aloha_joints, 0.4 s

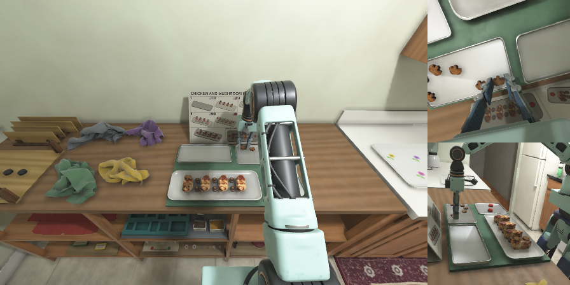R joints -2 56 -7 67 8 57 -5, 660 -22 932, 0 1 -100, 2 100 1, 31. Torso joints 427. Base. Camera 3 135 1569, 73 0 -68, 1 -100 0
[-0.033, 0.983, -0.130, 1.167, 0.135, 0.998, -0.094, 0.22, 0.427, 0.000, 0.000, 0.000]

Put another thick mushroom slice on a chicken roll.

[-0.135, 0.784, -0.166, 1.395, 0.148, 0.970, -0.062, 0.22, 0.427, 0.000, 0.000, 0.000]
